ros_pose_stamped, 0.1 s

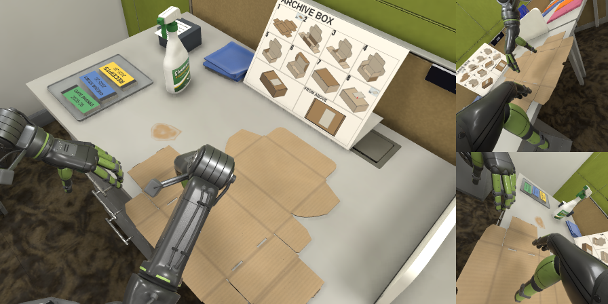R 595 -55 99, 0 0 -100, 18 98 0, 96, tips 15 -12 123, 21 106 124, 4 106 125, -13 107 122, -28 104 102. L 419 86 91, 9 -5 -99, -87 49 -10, 96, tips 15 12 123, 21 -106 124, 4 -106 125, -13 -107 122, -28 -104 102. Base. Camera 395 -488 781, 37 53 -76, 82 -57 1
right_pose: {position: {x: 0.5951, y: -0.0546, z: 0.0992}, orientation: {x: -0.088, y: -0.996, z: 0.002, w: 0.001}}
right_gripper: {position: 0.0960}
right_thumb: {thumb_x: 0.0150, thumb_y: -0.0120, thumb_z: 0.1231}
right_index: {index_x: 0.0211, index_y: 0.1057, index_z: 0.1242}
right_middle: {middle_x: 0.0040, middle_y: 0.1062, middle_z: 0.1253}
right_ring: {ring_x: -0.0125, ring_y: 0.1067, ring_z: 0.1216}
right_little: {little_x: -0.0281, little_y: 0.1044, little_z: 0.1022}
left_pose: {position: {x: 0.4188, y: 0.0865, z: 0.0914}, orientation: {x: -0.504, y: 0.862, z: -0.044, w: 0.025}}
left_gripper: {position: 0.0960}
left_thumb: {thumb_x: 0.0151, thumb_y: 0.0120, thumb_z: 0.1231}
left_index: {index_x: 0.0211, index_y: -0.1057, index_z: 0.1242}
left_middle: {middle_x: 0.0040, middle_y: -0.1062, middle_z: 0.1253}
left_ring: {ring_x: -0.0125, ring_y: -0.1069, ring_z: 0.1215}
left_little: {little_x: -0.0282, little_y: -0.1044, little_z: 0.1022}
base: {forward: 0.0000, left: 0.0000, turn_left: 0.000}

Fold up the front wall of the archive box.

right_pose: {position: {x: 0.5949, y: -0.0552, z: 0.0993}, orientation: {x: -0.089, y: -0.996, z: 0.002, w: 0.001}}
right_thumb: {thumb_x: 0.0149, thumb_y: -0.0119, thumb_z: 0.1231}
right_index: {index_x: 0.0211, index_y: 0.1056, index_z: 0.1243}
right_middle: {middle_x: 0.0039, middle_y: 0.1062, middle_z: 0.1253}
left_pose: {position: {x: 0.4185, y: 0.0860, z: 0.0914}, orientation: {x: -0.504, y: 0.862, z: -0.043, w: 0.025}}
base: {forward: 0.0220, left: -0.0554, turn_left: 0.043}
